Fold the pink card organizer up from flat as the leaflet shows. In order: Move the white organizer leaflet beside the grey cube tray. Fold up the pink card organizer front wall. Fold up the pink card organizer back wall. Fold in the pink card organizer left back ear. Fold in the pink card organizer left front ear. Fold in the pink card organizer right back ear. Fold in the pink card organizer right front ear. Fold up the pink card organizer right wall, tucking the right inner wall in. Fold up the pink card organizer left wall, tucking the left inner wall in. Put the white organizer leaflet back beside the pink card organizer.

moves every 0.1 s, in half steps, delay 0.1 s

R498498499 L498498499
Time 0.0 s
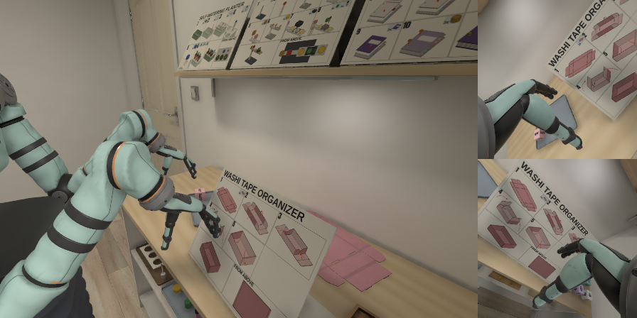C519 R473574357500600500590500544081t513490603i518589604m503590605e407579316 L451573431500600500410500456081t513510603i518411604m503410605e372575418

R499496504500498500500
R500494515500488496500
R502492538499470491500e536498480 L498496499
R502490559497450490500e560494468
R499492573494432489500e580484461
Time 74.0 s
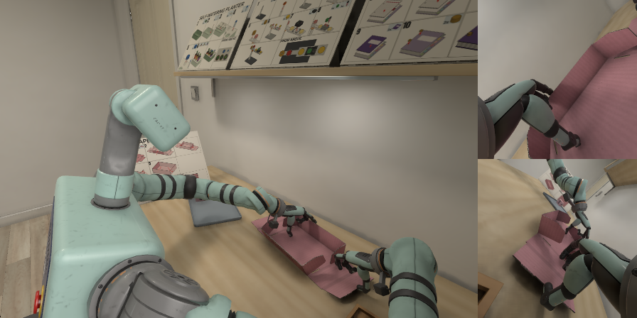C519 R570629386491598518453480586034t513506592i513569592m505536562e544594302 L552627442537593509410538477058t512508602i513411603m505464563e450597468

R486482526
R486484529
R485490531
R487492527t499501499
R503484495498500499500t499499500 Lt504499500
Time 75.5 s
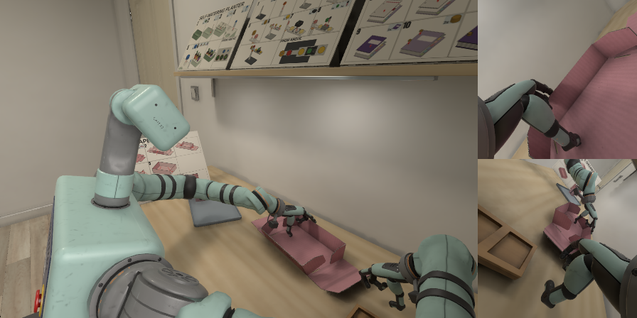C519 R580625367500600500452500588031t513509591i513569592m505536562e544585295 L552628442537593509410538477058t513508602i513411603m505464563e449598468

Li500500501
hold
Li500501500
Lt503498501
hold
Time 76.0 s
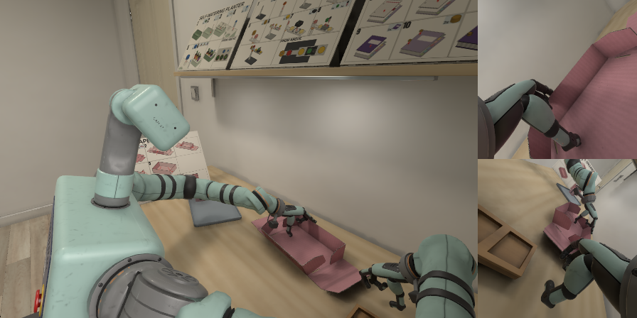C519 R580626367500600500452500588031t513509591i513569592m505536562e544585295 L552628442537592509410538477058t513508602i513410604m505464563e449598468

hold
Lt504497501
Rt500499502i499502503
Rt501495508i499507509 Li500497499
Rt501488512i500514512 Lt504498501
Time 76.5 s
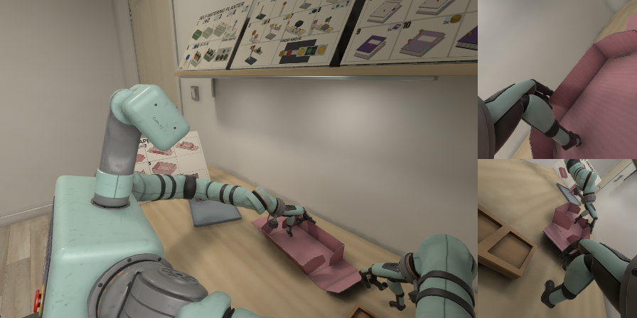C519 R580626367500600500452500588032t513509591i513570592m505536562e544585295 L552627442537592509410538477057t513508602i513413605m505464563e449598468

Rt501484510i501514509 Lt504499500
Rt500487505i501510503
Rt499492501i501504500
Li500501500
hold
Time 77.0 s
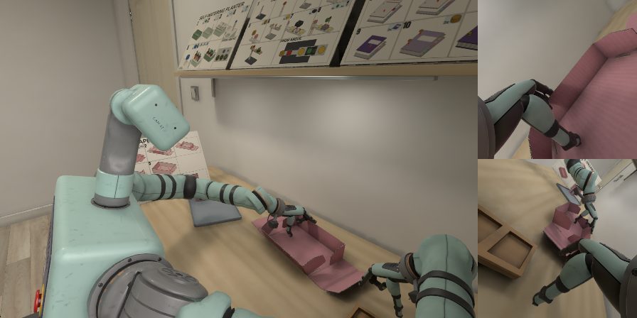C519 R580626367500600500452500588059t514491604i513589604m505536562e544585295 L552628442537593509410538477058t513508602i513410604m505464563e450597468

hold
R499514506495500497500 L504520502502498492500
R497526514491500495500 Li500498499
R488516526 L505520503i500497499
R483502536 L505520503502500492500i500496499
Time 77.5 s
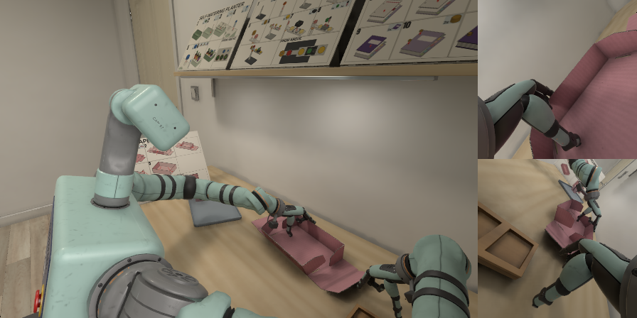C519 R580628368502600497452504587060t513490603i513589604m505536562e545586297 L552627442538592510411539477057t513508602i513414605m505464563e449598468

R481500540496500498500
R484504534493500496500 L505520503502500492500i500499500
R486504526498500499500 L504518500502506492500
R488500521508500507500i500501499 L505518498503514490500
R493496517520500513500 L505518496501516489500
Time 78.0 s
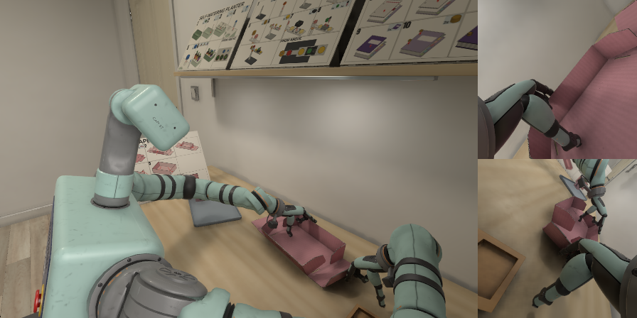C519 R575629376504600494452507587060t513490603i513588604m505536562e545587301 L553627442539592509411540479059t514509602i513410604m505464563e449598469

R493492517528500515500i500502499 L505518496501518489500t503497501
R490490518528500515500i499507498e494518494 L505520491502526492500
R488492521526500514500i499510496 L505520491500530496500
R487496527523500512500i500514495 L506522497501520498500
R486498529519500511500i500513495 L507522499500508500500i501500500
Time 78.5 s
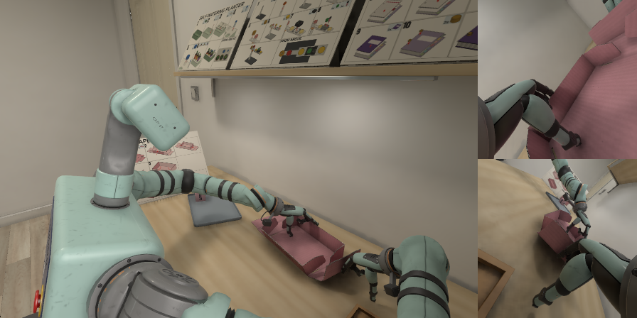C519 R572627381491598517452481586057t513490603i513582606m505536562e544591300 L553627439541591500409541499058t514508602i512411604m505464563e447592472

R492498519512502507500i500508497 L504522500500502500500
Ri500505498 L504520500
Ri500503499 Lt501499500
Ri500501500 Li501501500
Ri500499500
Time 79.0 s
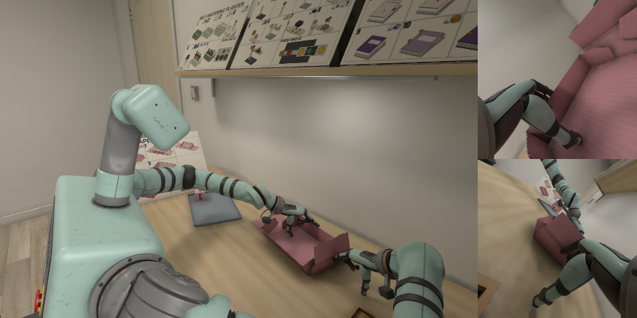C519 R570627386486596526454471584062t513490603i513594602m505536562e543594301 L553627439538592499408538502058t516508602i513411604m505464563e448589472

Ri500499500
Ri500499500 Li501500500
Lt500498500
Ri500499500
Ri500498500
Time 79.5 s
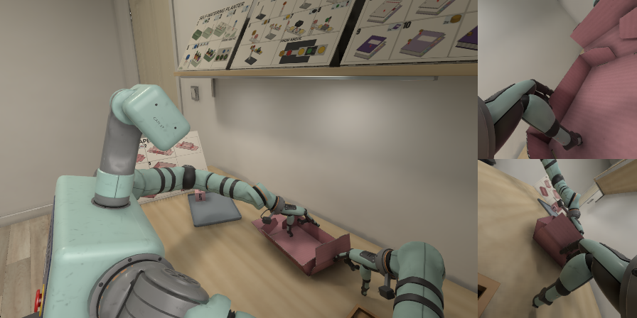C519 R570627386486596526454471584061t513490603i513591603m505536562e543594301 L553627439539592499408539502058t515508602i513411604m505464563e448589472

Ri500497501 Lt500498501
Ri500496501
R499500502t500501501i500494503
R492488510496506498500t500511501i500486502 Lt499498501
R481468522491518495500t500516501i500485501
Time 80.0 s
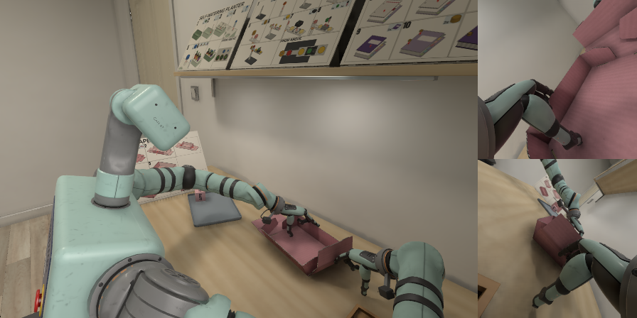C519 R570627386486596526454471584058t513490603i513585605m505536562e543594301 L553627439539592499408539502058t515508602i513411604m505464563e448590472

R469456527482538495500i500491499
R461458526476558494500t500511500i500499499
R452468526478570495500t500505500i500498500
R443476526484578500500t500501500
R440486522490582501500t500511499i501487499m500500499
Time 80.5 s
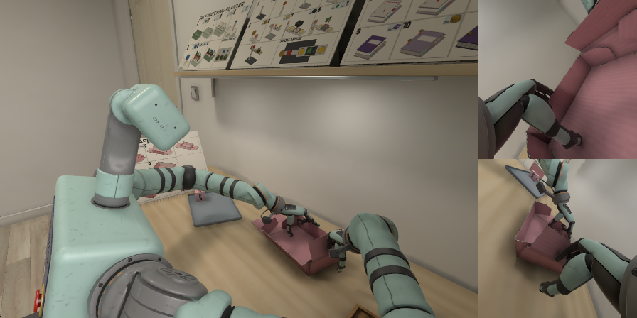C519 R560617392500599510500490599031t513509605i513568605m505536562e545582294 L553627439539592499408539502058t515508602i513411604m505464563e448589472

R439492517497582501500t501526495i502475494m500500497 Lt499498500
R440498513503580499500t500501500i500504500m500501500
R445504513509578496500i499514502m500500501 Lt498499500
R455508512519566483500i499521503
R466514509528548470500i500514500
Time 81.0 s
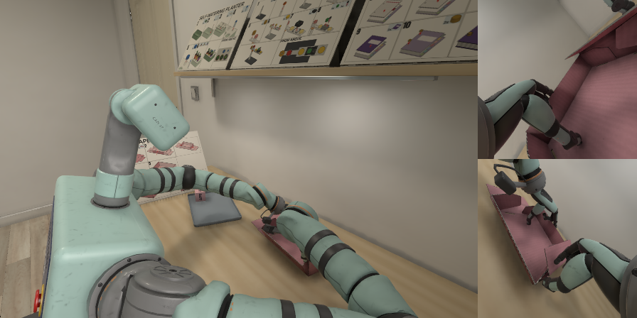C519 R544616396510599510567486573023t513515604i512564605m505537562e547577301 L553627439539592499408539502058t515508602i513411604m505464563e448590472

R479520505533530461500
R493520505531516460500 Lt498498500
R507516508521508470500i501499500
R520512513i501497500 Li502500500
R528508515496500503500t500507499i500494500e504486505
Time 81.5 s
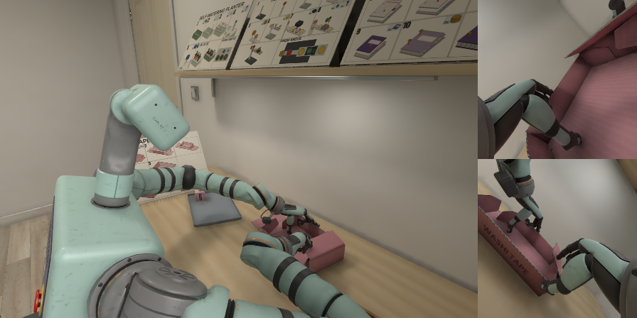C519 R541619398540587530570450551032t513511604i513575605m505536562e545592308 L553627439539592499408539502058t515508602i513411604m505464563e448590472

R529504514492500510500t501524495i501477498m500500498e506476506
R524504511488500518500t503537488i503464491m500500497e506476506 Lt497498501i501501500
R516506509481500526500t503529490i503471492e507472513 Li501501500
R511506508477500530500t503525492i502484495m500500497e507468517 Li502502500
R510506508475500534500t503513497i500502502m500500497
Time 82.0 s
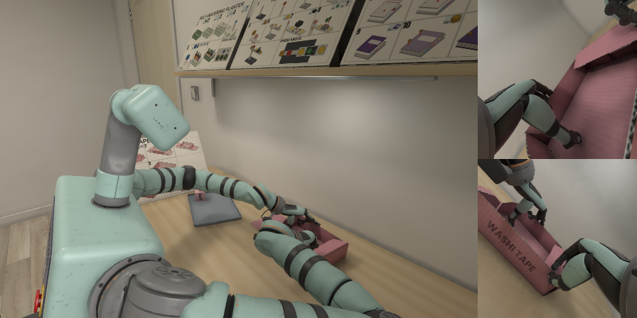C519 R547622400527594519576467555000t511529601i515541598m506536559e546586310 L554627440539592499408539501057t515506602i511409603m505464563e448590472

R511510506477502533500t503507499i499509504 Lt496500500i504503501
R511514504479504530500t503504500i499511504m500500497 Li505503501
R505514496482494524500t502501501i498513505 Li505504501
R493510485485476519500t502500501i498514505m500500498
R488510475488454514500t501502501i498510505m500501499
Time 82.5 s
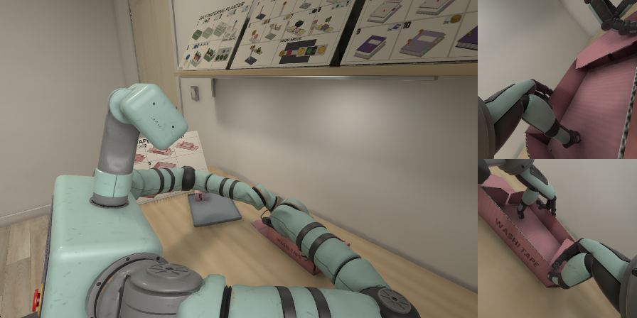C519 R546622401503600502580496560000t512530603i515544600m506537555e547580313 L553627440540592499408540501057t515505602i512408603m505464563e448590472

R494512474488430509500t500491501i498511504m500500508 Li504505502
R507516479490416506500t500485501i498514503 Lt495501500
R517518486495434504500t500482500i499518501m500500506 Li503505502
R514518492498470504500t500488500i499518500 Li502506502
Ri498518500 Li502506502
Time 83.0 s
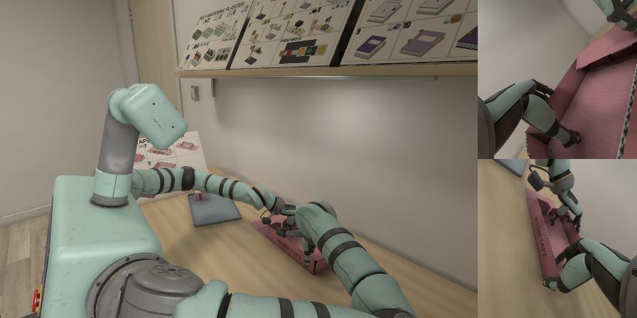C519 R545621397498600495532505595021t513515604i514561605m506536562e547579304 L553627439540591499409540501057t515505603i514408603m505464563e448591472

Ri498515500
Lt496500500
Ri498504500 Li503506502
Ri498500500 Lt495500500
R502500501500500500500i498497500 L502500501500500500500
Ri498495501 Li502506502
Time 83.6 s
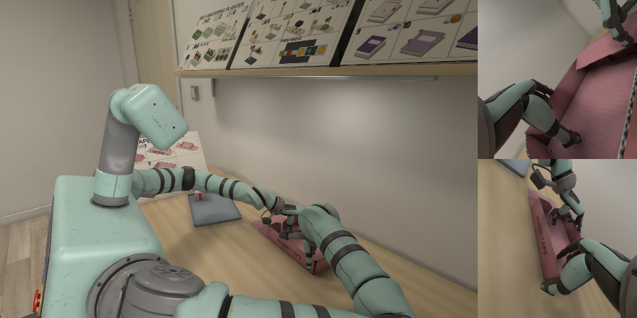C519 R546622396498600495531505595033t512511604i513577605m506537562e547580303 L553627439540591499409540501057t514505603i513409603m505464563e448591472

Ri499494501 Lt498502500i501505501
Ri500494500 Lt500502500i500500499
Ri500493500 Lt501501500i500499499
Ri500493500 Lt501500500i499497498
Ri501494500 Lt501499500i499495497
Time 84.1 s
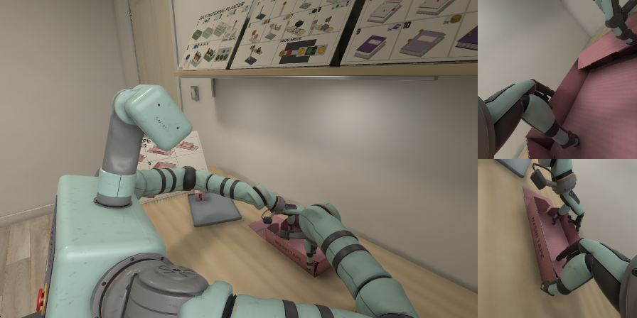C519 R546622397498600496530505595031t513511604i512572605m506537562e547579302 L554627440540592499408540501055t511507603i515416606m505464563e448590472

Ri501494500 Lt501499500i499494497
Lt501499500i499493497
R501502498500498500500i501495500 Li499496498
R511504504500476500500 Lt501500500
R526506510500452500500 Lt501500500i500498499
R536508513500440500500i500499500
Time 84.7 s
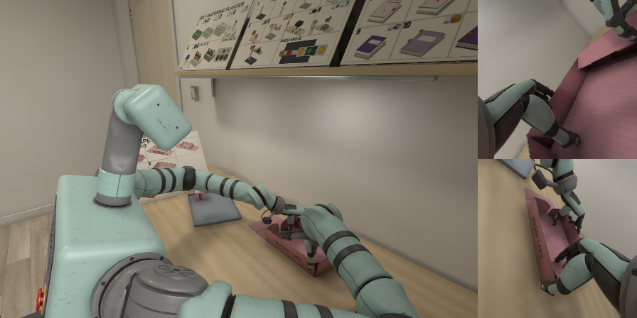C519 R547622397499600496523505597027t513511604i513565605m506537562e546580303 L554627440540592499408540501055t513506603i513413605m505464563e448590472

R541510513501436498500i499502500
R548508521504428500500
R550504530506424501500i500503500 Lt500501500i501497499
R530500523506448501500t498505500
R509500512504480502500t497508500i500502500m499500500 Lt500501500i503498500
